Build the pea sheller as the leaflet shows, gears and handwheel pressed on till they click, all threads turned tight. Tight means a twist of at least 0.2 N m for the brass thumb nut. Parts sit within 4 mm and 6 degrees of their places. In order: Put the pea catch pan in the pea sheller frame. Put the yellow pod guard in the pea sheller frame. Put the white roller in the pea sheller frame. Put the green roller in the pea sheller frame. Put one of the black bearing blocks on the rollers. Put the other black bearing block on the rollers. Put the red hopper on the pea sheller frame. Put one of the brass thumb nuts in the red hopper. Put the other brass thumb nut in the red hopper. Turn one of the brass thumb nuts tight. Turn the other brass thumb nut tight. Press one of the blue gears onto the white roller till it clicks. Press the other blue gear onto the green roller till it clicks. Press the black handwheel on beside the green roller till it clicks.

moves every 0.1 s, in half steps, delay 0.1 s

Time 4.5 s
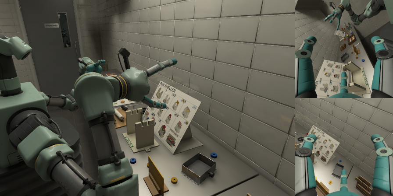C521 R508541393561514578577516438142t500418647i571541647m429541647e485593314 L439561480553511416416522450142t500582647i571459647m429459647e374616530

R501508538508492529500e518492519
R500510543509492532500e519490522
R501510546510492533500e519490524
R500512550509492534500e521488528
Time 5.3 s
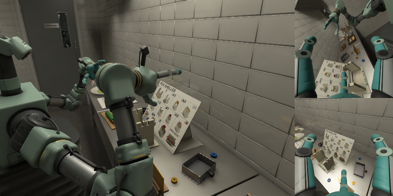C521 R509546409545528585567552448142t500418647i571541647m429541647e491588321 L439561480553511416416522450142t500582647i571459647m429459647e374616530

R494516555502498541500e520472527
R494516555500500543500e520468530
R494516555500502543500e519466532
R493516552498506543500e518464526
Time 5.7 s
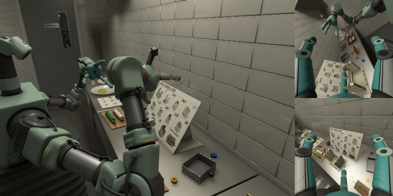C521 R508550419535538586552568449142t500418647i571541647m429541647e495583326 L439561480553511416416522450142t500582647i571459647m429459647e374616530

R494518551496508542500e517460530
R495520546494510541500e515458526
R498520543493512540500e511458526 Le500498500
R500520537493516540500e509456524
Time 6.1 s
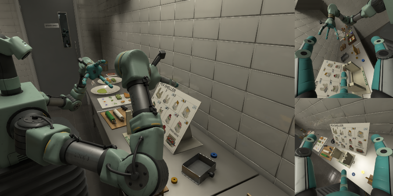C521 R507554428529548583530577444142t500418647i571541647m429541647e497576331 L439561480553511416416522450142t500582647i571459647m429459647e374616530

R500520533491520538500e507454520
R504520528492522537500e504452521
R508520523491524536500e502452517
R510520517490526533500e501454516
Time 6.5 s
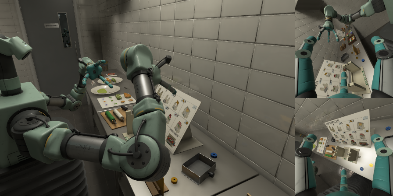C521 R508558434525559577504578438142t500418647i571541647m429541647e498568334 L438561480553511416416522450142t500582647i571459647m429459647e373616530

R513518512492528531500e497452510
R515518506491530528500e496454509
R518516503491532528500e494452508
R520514497492534527500e492454507
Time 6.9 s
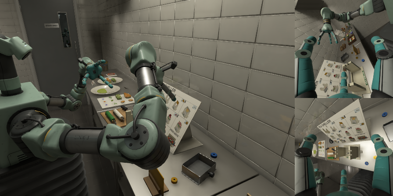C521 R511562436526568569479573435142t500418647i571541647m429541647e498560335 L438561480553511416416522450142t500582647i571459647m429459647e373616530

R520512493492534524500e492458504
R524512488494534521500e490462500
R524510485496534519500e488462499
R524508481497534518500e488464499
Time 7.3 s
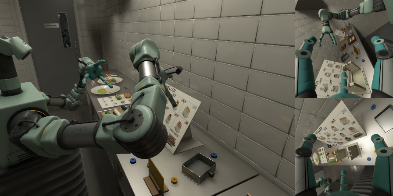C521 R516565434528575560455565439142t500418647i571541647m429541647e496552336 L438561480553511416416522450142t500582647i571459647m429459647e374616530

R523506480496532515500e488466499
R523504480498530513500e488468499
R521502478498530513500e488472499
R520500477499528512500e490476500
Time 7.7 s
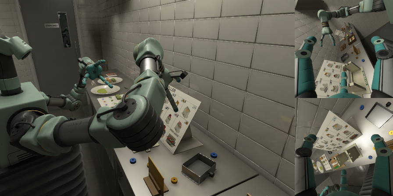C521 R520567431532579553438559449142t500418647i571541647m429541647e494546335 L438561480553511416416522450142t500582647i571459647m429459647e373616530

R517500478498524509500e490478500
R516500479498520506500e491480498
R513500482499518504500e493484500
R511498486499516504500e494486501
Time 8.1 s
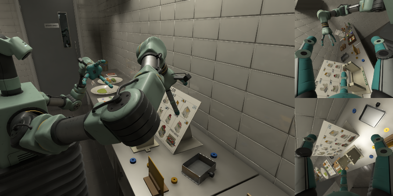C521 R524568427534581547428555458142t500418647i571541647m429541647e492542333 L438561480553511416416522450142t500582647i571459647m429459647e374616530

R507498488499512504500e496490502
R503496492500508503500e498492503
hold
R498498499500502500500
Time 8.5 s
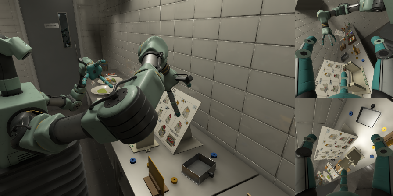C521 R526568425536582545424553463142t500418647i571541647m429541647e490540333 L438561480553511416416522450142t500582647i571459647m429459647e374616530

hold
hold
R496496499
R496496499
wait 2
R496494499
R493494500
hold
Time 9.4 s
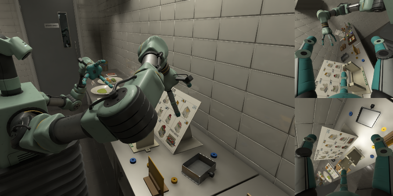C521 R526568425536582544423553464142t500418647i571541647m429541647e490540333 L438561480553511416416522450142t500582647i571459647m429459647e374616530

hold
hold
R505500496500504503500t500504500i497498500m503498500
R513504492502508507500t500512500i490494500m510494500
R525514486503514512500t500512500i490494500m510494500
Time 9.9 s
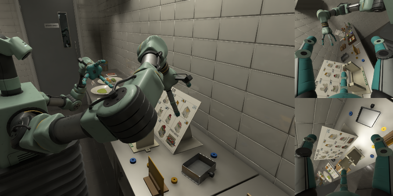C521 R526568425536582544423553464142t500419647i570540647m430540647e490540333 L438561480553511416416522450142t500582647i571459647m429459647e374616530

R536522482505518516500t500509499i491495499m509495499
R543532480504524521500t500506500i491495500m509495500
R546540479506526522500t500505500i490495500m510495500
R544546478505528524500t500505500i490494500m510494500
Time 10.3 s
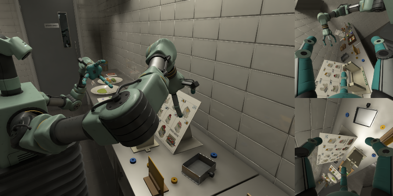C521 R533572422532585542414544475113t500434647i555532647m445532647e492543333 L438561480553511416416522450142t500582647i571459647m429459647e374616530

R541550478505528524500t500507500i490494500m510494500
R538552479505528524500t500508500i490494500m510494500
R536552482505528524500t500508500i490494500m510494500
R536554482503530522500t500508500i490494500m510494500
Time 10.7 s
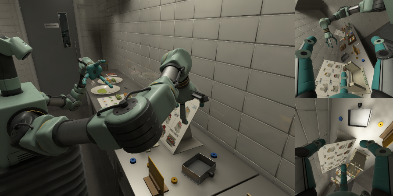C521 R540581418527588540406533490092t500441647i544526647m456526647e493547333 L439561480553511416416522450142t500582647i571459647m429459647e374616530

R535554484503530522500t500508500i490494500m510494500
R535556484502530521500t500509500i489494500m511494500
R534554485502528521500t500511500i489494500m511494500
R534556485500530523500t500512500i489494500m511494500
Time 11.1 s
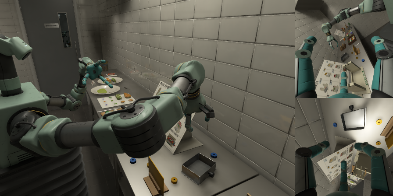C521 R546591415521590538402519508066t500452647i532519647m468519647e495551335 L439561480553511416416522450142t500582647i571459647m429459647e374616530

R532556487500530523500t500512500i495497500m505497500
R531558486499530522500t500512500i495497500m505497500
R530558487500530520500t500513500
R530558487498530519500t500508497i487493495m513493495e516516535
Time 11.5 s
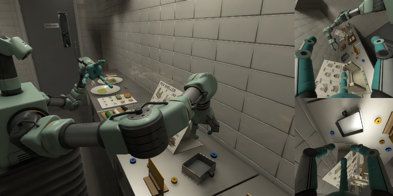C521 R553602413514593535404505526042t500467647i523513647m477513647e498554339 L439561480553511416416522450142t500582647i571459647m429459647e374616530

R528558489498532519500t500503500i499499500m501499500e519514542
R528558489497532520500t500501501
R527560490497530520500t500501501
R526558492498530519500
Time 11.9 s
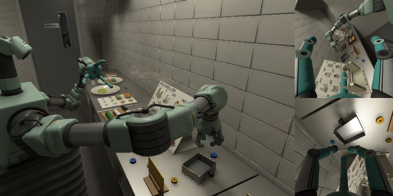C521 R558613410509595531410494544029t500475646i518511646m481511646e500557344 L439561480553511416416522450142t500582647i571459647m429459647e373616530

R522556494497528518500
R519550494496526515500
R515546496495524514500
R514540498496522512500
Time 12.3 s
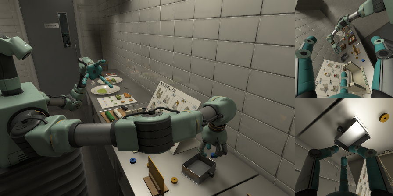C521 R563624409503596528420485559032t500476646i520512647m480512647e503562352 L439561480553511416416522450142t500582647i571459647m429459647e373616530

R511536498497520510500
R508530499498516509500
R506526499497514508500
R503518500498510506500
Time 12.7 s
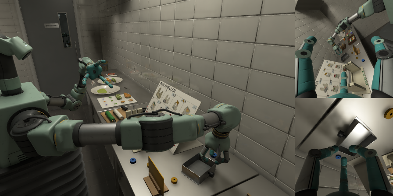C521 R566631409499596526430481568032t500476646i520512647m480512647e505566358 L439561480553511416416522450142t500582647i571459647m429459647e373616530

R500512500
R498504499499504502500
hold
hold
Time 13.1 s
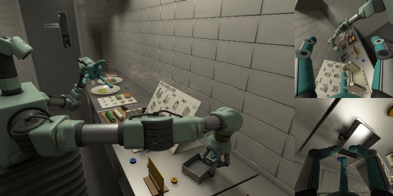C521 R567634409497597525434479572032t500476646i520512647m480512647e505568362 L439561480553511416416522450142t500582647i571459647m429459647e373616530

hold
R494504501
R496512502
R495524504
R495532506
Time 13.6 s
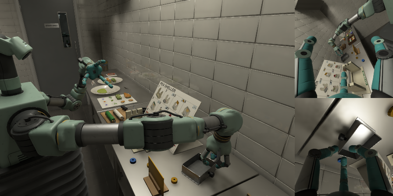C521 R567635409497597525434480572032t500476646i520512647m480512647e505569362 L438561480553511416416522450142t500582647i571459647m429459647e373616530

R494536508
R494534508
R495526506
R495518506
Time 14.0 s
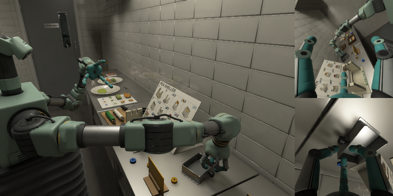C521 R567642410497597525434480572032t500476646i520512647m480512647e506573364 L439561480553511416416522450142t500582647i571459647m429459647e373616530

R495508504
hold
hold
hold
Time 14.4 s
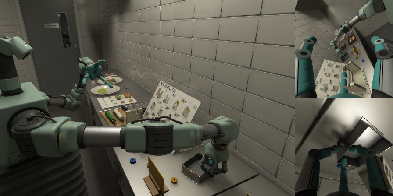C521 R567645411498597525434480572032t500476646i520512647m480512647e506574365 L438561480553511416416522450142t500582647i571459647m429459647e373616530

Rt500505500i495497500m505497500
hold
Rt500505500i495497499m505497499
Rt500505500i495497499m505497499
Rt500505500i495497500m505497500
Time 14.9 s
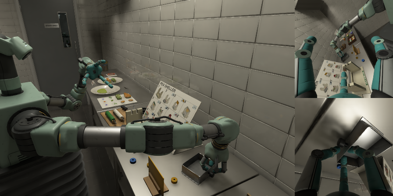C521 R567645411498597525434480572020t500481646i516509647m484509647e506574364 L439561480553511416416522450142t500582647i571459647m429459647e373616530

Rt500505500
Rt500505500i496498500m504498500
Rt500505500i495497500m505497500
Rt500505500i495497500m505497500
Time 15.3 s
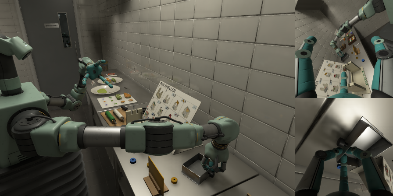C521 R567645411498597525434480572009t500488647i511506647m489506647e506574364 L438561480553511416416522450142t500582647i571459647m429459647e373616530

Rt500499500i495497500m505497500
Rt500501499i496497499m504497499
Rt500515492i483489487m517489487
Rt500528482i469482471m531482471
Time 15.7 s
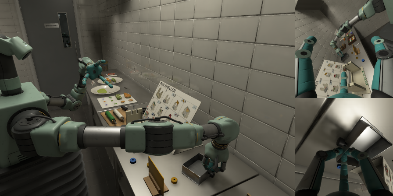C521 R567644411498597525434480572003t500488647i507504648m493504648e506574364 L438561480553511416416522450142t500582647i571459647m429459647e373616530

Rt500535473i462478457m538478457
R494492501t500533474
R494488501t500532475i464478459m536478459
R496478499
